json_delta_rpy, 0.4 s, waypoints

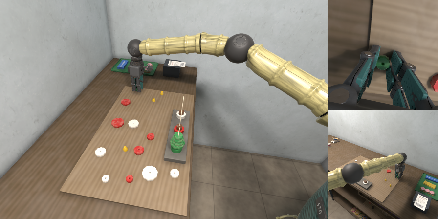R 1012 -380 31, 1 1 -100, -15 99 1, 24. Camera 519 374 607, 30 -71 -64, -90 -43 5

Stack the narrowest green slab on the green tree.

{"arm": {"position": {"x": -25.8, "y": 21.7, "z": 36.4}, "rotation": {"roll": 0.0, "pitch": 0.0, "yaw": 0.5}, "grip": 0.14}}
